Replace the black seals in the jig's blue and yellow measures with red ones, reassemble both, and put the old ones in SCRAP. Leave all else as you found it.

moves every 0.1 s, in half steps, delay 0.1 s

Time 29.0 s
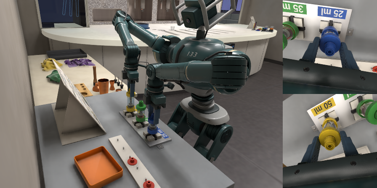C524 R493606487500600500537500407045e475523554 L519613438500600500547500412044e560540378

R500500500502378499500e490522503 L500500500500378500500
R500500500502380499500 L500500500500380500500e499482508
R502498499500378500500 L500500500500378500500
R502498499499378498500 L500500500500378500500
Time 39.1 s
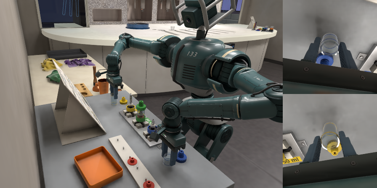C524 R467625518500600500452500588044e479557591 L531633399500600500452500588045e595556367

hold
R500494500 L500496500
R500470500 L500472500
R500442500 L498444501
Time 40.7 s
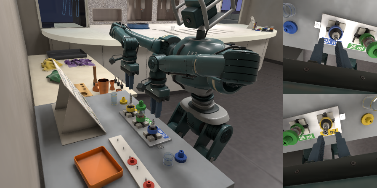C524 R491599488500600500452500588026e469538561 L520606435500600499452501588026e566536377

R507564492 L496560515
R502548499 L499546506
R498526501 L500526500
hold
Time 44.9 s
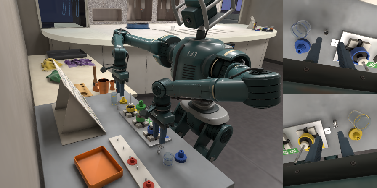C524 R478610500500600500452500588035e472548575 L523620417500600500452500588035e579548369

R548428454 L488444564
R546452455 L486460565e448464527
R542482459 L486474565
R530516467 L488492557
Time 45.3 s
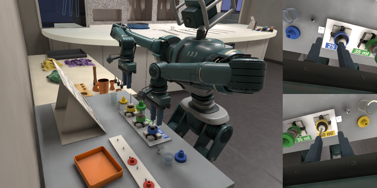C524 R488597491500600500452500587035e470539565 L520609430500600500452500588035e570540374

R522550476 L491510542
R514576485e488526471 L494530525
R506592495e488536481 L498548511
R502584499e490536487 L500550503
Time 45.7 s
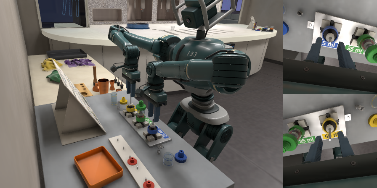C524 R492609487500600500452500588035e468541556 L519613438500600500452500588035e561539378

R500562500 L501540502
R500534500 L500524500
hold
L500502500
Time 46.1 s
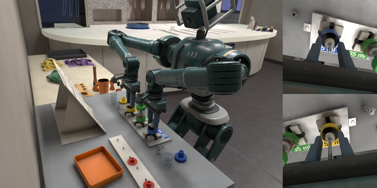C524 R492621487500600500452500588035e466548554 L519620438500600500452500588035e558544378

R500500500
R500500500500500500473 L502500499500500500473
hold
L500500500
hold
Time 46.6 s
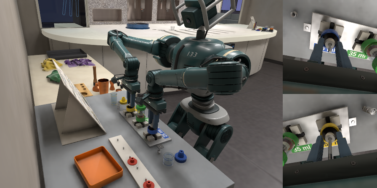C524 R493621487500600500452500588025e466548554 L519620438500600500452500588022e558544378

hold
hold
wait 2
R500472500 L500480500
R500442500 L499460498
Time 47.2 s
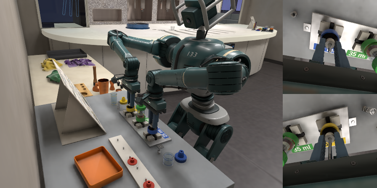C524 R493620487500600500452500588021e466548554 L519620438500600500452500588021e558544378

R500418500 L500448500
R500410500 L502448499e516470501
R500422500 L505460494
R500444503 L512478486
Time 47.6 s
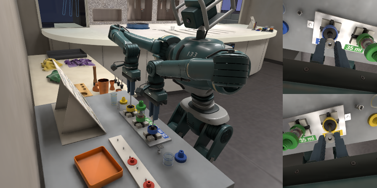C524 R492603487500600499452501588021e468541557 L519609438500600500452500588021e561539378

R495476516 L523498478
R492504536 L533516468
R489534556e509520558 L541534462
R486554568e512530573 L543548458
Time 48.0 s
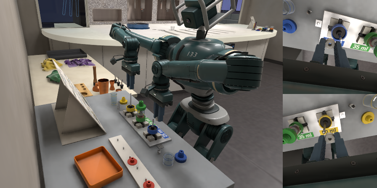C524 R491599492500600500452500588021e469539562 L525610432500600500452500588021e568539375

R486568571 L540554460
R488576567 L538558464
R490584557 L535564466
R492588546 L530566470
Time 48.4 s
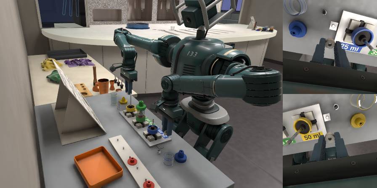C524 R489615506501600500452501588021e473548577 L533622424500600500452500588021e579546370

R494590529 L522560479
R498586514e496530498 L513552488e506522498
R498566504e493520490 L505538494e496512501
R498540501 L502522499
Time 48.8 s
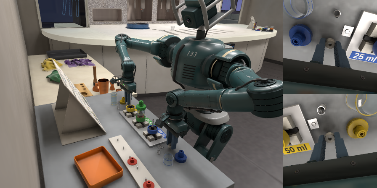C524 R488633512501600500452500588021e474557582 L537634420500600500452500588021e584553368

R500518500 L500510500
L498502501
hold
hold
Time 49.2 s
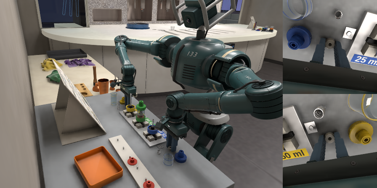C524 R488637512500600500452500588021e473559582 L537636420500600500452500588021e583554368

R500500500500500500515 L500500500500500500514
R500500500500500500514
hold
hold
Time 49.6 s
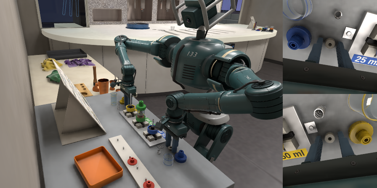C524 R488637512500600500452500588035e473559582 L537636420500600500452500588035e583554368

R500494500 L500498500
R500472500 L498482501
R500444500 L497462502
R499420498 L492446509
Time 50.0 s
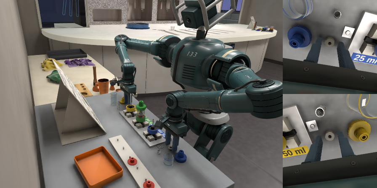C524 R488633512500600500452500588035e474558582 L537634420500600500452500588035e584554368

R501406494500502500491 L484436515500500500491
R504402485 L477432522e476460511
R505402474 L470434527e465456516
R507408460e490444460 L467440532
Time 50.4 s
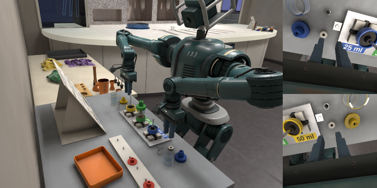C524 R488613510500600499452501588026e475551584 L533620424500600500452500588026e582547369

R510416447 L462446536
R512436436 L460454540
R512460433 L458466541
R510490437 L462484536
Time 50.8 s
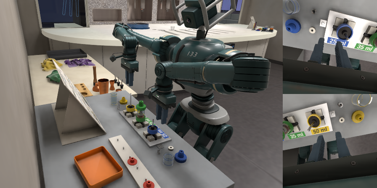C524 R490597498500600500452500588026e473540573 L525609432500600500452500588026e572539373

R510518447 L469502528
R508554461 L480522520
R507578472e484526459 L488536514
R504592485e486534471 L493550508
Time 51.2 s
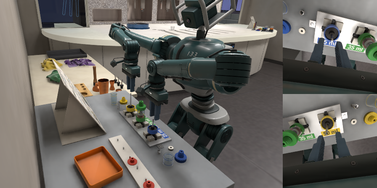C524 R492603488500600500452500588026e469539559 L519611437500600500452500588026e562538378

R501592494e488538481 L497556502
R500574500 L500546500
R500550500 L500530500
R500524500 L501514502
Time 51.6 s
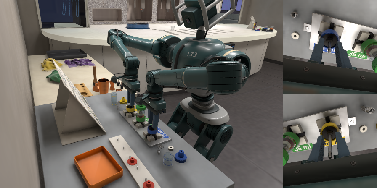C524 R492621487500600500452500588026e466546554 L519621438500600500452500588026e558543378

hold
L500500500
R500498500500498500482 L500500500500500500482
hold
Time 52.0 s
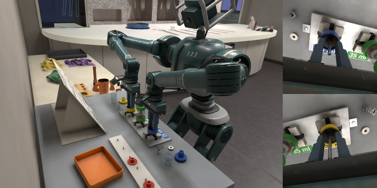C524 R492622487500600500452500588025e466548554 L519622438500600500452500588025e558544378

R500500500500500500500
hold
hold
hold
R500472500 L500480500
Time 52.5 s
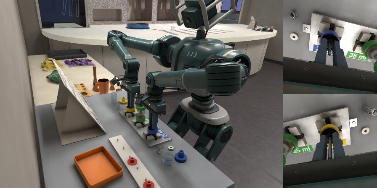C524 R492622487500600500452500588014e466548554 L519622438500600500452500588014e558544378

R500442500 L500458500
R500418500 L500438500e519464498
R500410500 L499432498
R500416500 L499442498
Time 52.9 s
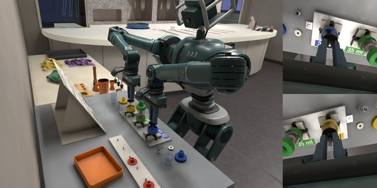C524 R492609487500600500452500588014e467543556 L519612438500600500452500588014e560540378

R499434498 L496462498
R491462484 L486482488
R483488468e500488473 L474500475
R470518447 L461520462
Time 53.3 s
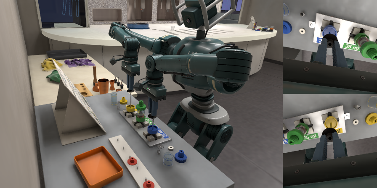C524 R491598485500600500452500588014e469537556 L517605436500600500452500588014e562536379

R464542435 L452536456
R464564435 L453550458
R470578443 L460560463
R478590457 L470570473
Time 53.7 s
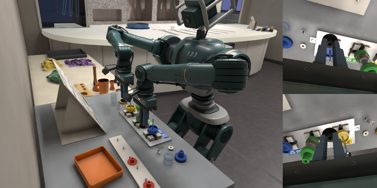C524 R484607472501600501452500588014e467541545 L508613427501600500452500588014e561542377

R486596471e492546466 L480576480e484530502
R491596484e495542474 L490574490
R495590494 L498564497
R499566498 L500546500
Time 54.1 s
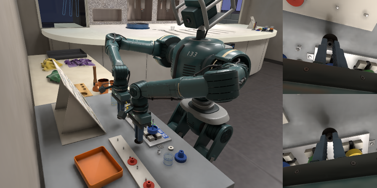C524 R481627466500600500452500588014e466550536 L504629424500600500452500588014e557548378

R500540500 L500526500
R501518502 L501512502
hold
hold
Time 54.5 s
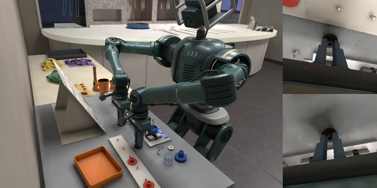C524 R481634466500600500452500588014e465555535 L504634424500600500452500588014e556552378

L500500500
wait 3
R502504499500500500515 L500500500500500500515
R502504499500500500512 L500500500500500500512
hold
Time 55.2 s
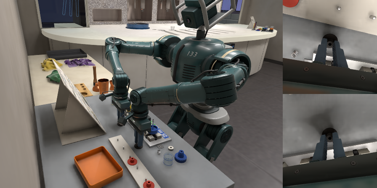C524 R481634466500600500452500588014e465555535 L504634424500600500452500588019e556552378

R500500500
R501496502
R499476506 L499490498500504500500
R497452510 L499478496500508500500
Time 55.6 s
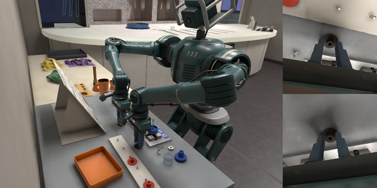C524 R481635466500600500452500588026e465556535 L504634424500600500452500588026e556552378

R493434528 L498472487500522500500
R490430550 L496472478500538500500
R484440572 L493476468500552500500
R480452587 L492482463500560500500
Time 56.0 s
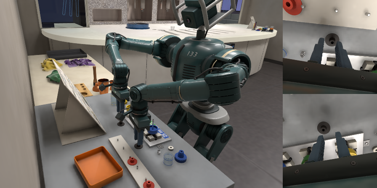C524 R480622472500600499452500588026e465549543 L503629421500600500467500594026e559550377

R479464596 L491488462500562500500
R479476598e524490605 L493492460500564500500
R480484603 L493496460500564500500
R480488603 L494498462500564500500
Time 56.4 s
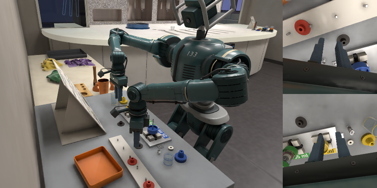C524 R476614492500600499452501588026e468546565 L502625413500600500512500599026e563550375

R476494605 L491498462500564500500
R476498605 L491498462500564500500e508500497
R477500602 L493502460500564500500
R480502600 L493502460498564501500
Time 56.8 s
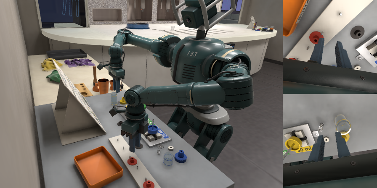C524 R471612514500600499452501588026e478550588 L500625405500600501556500583026e565551373

R483504588 L494502465498558501500
R486504568 L494502469500550500500
R490504537 L496502481500532500500
R495502514
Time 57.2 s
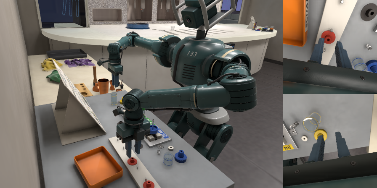C524 R468613532500600499452501588026e491556604 L499625397500600500585500553026e567552372

hold
R500500500
hold
L500510503
L499520506
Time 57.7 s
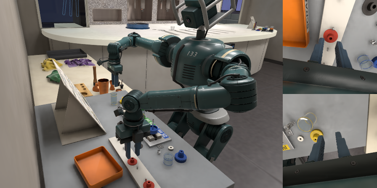C524 R467613534500600499452500588026e492557605 L498625396499600500588501548026e567552372

L499524506
L500522503
L500516500
hold
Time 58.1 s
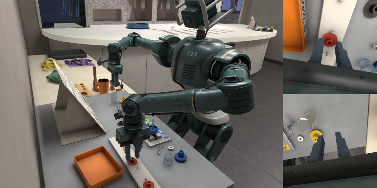C524 R467613534500600500452500588026e492557605 L498630397499600500588500548026e566554373

hold
L500500500500500500482
hold
hold
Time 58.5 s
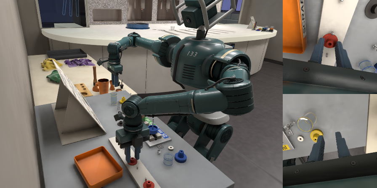C524 R467613534500600499452500588026e492557605 L498631397499600500588501548021e566555373

hold
hold
hold
L498468501500500500504
L499436506
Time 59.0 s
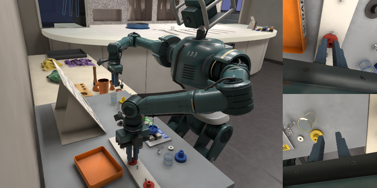C524 R467613534500600499452500588026e492557605 L498631397499600500588501548013e566555373

L500416523e498458507
L498416547e491454512
L497426572
L498440591
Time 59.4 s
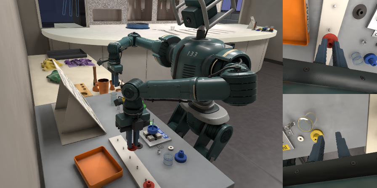C524 R467613534500600500452500588026e492557605 L498615402499600500588501548013e566547374

L497450602
L496460608
L496470611502500499500e445470544
L497474612
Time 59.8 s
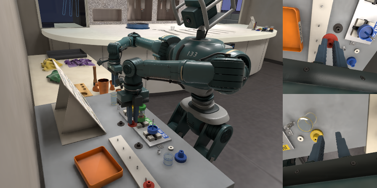C524 R467613534500600500452500588026e492557605 L497604423500600499588501548013e557541380

L497478612
L495484614
L495486614
L496488615
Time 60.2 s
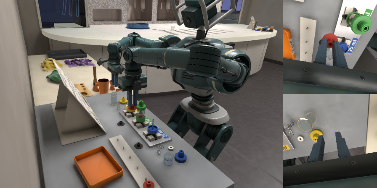C524 R467613534500600500452500588026e492557605 L496599447500600499588500548013e545535391

L497490612e449482578
L497492610
L498496594
L498498571
